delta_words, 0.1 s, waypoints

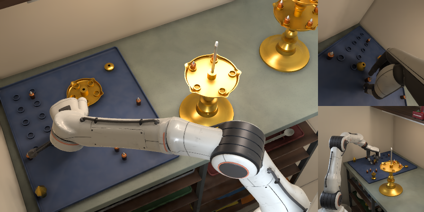R -270 1151 694, 10 99 11, -41 -6 91, 15, tips 21 40 176, 22 91 178, 9 61 105, -14 57 94, -31 55 84. Base. Camera 1182, 0 82 57, 100 1 0

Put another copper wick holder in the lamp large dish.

R left 1 down 1 tipaway 0 close 5t500502500i500495500m500500500r500500500l500500500 B500500500
